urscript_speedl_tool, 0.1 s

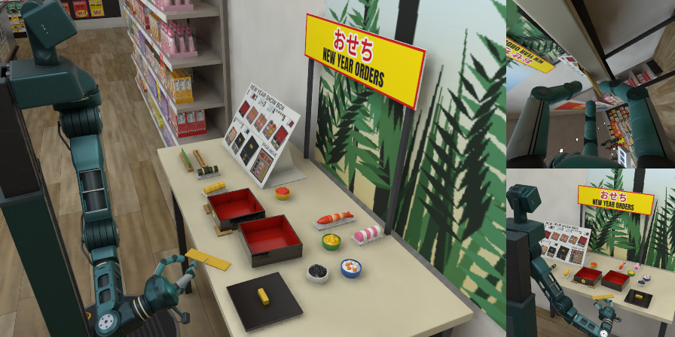R -197 803 867, 48 0 88, -76 50 41, 32, tips 0 -24 153, 21 12 152, -21 12 152. Base. Camera 810, -1 49 87, 100 2 0

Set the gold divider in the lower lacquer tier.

speedl(in_tool([0.000, -0.001, 0.057, 0.00, 0.00, 0.00]), a=5)
rq_move(198)
set_thumb([0.000, 0.000, 0.000])
set_index([0.000, 0.000, 0.000])
set_middle([0.000, 0.000, 0.000])
set_base([0.000, 0.000, 0.00])
